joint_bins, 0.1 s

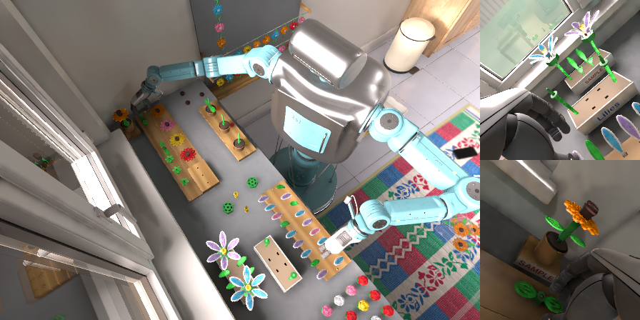R joints 11 57 26 56 58 -51 -14, 411 -747 58, 4 -2 -100, 85 -52 4, 26, tips 15 26 124, 24 68 126, 7 67 125. L joints 78 81 -71 128 63 -58 39, 471 312 202, 0 0 -100, -97 25 0, 28, tips 15 -25 124, 24 -68 126, 6 -68 125. Torso joints 228. Base. Camera 804 230 1248, -35 -31 -88, -62 78 -3

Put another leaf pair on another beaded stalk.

128 128 128 129 128 128 129 71 128 128 128 128 128 128 128 128 128 128 128 128 128 128 128 128 73 128 128 128 128 128 128 128 128 128 128 128 128 128
